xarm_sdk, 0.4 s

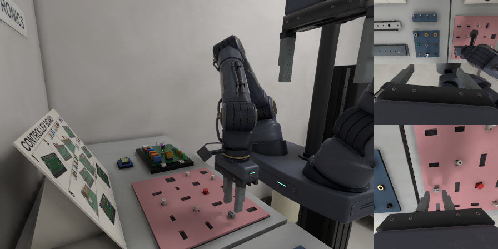R 414 128 44, 0 0 -100, 10 -99 0, 31. L 392 291 358, 0 0 -100, 0 -100 0, 110. Base. Camera 686 510 347, -35 -91 -21, -94 35 1
right.set_servo_cartesian([414.2, 128.1, 43.7, 179.9, 0.1, 5.8])
right.set_gripper_position(241)
left.set_servo_cartesian([391.9, 290.6, 357.5, 180.0, 0.1, 0.0])
left.set_gripper_position(850)
base.move(0.0, 0.0, 0.0)

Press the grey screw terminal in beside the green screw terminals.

right.set_servo_cartesian([414.5, 126.6, 43.5, 180.0, 0.0, 5.8])
left.set_servo_cartesian([391.9, 290.7, 357.5, 180.0, 0.1, 0.0])
base.move(0.0, -0.1, 0.0)
